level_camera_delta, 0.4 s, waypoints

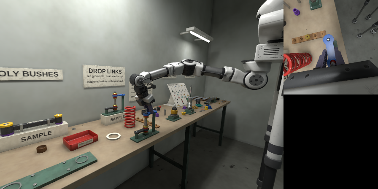R 55 227 796, 36 86 35, 70 0 -71, 25. Base. Camera 1119, 0 15 99, 100 -2 0

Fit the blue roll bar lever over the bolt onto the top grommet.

R501503500500500500513
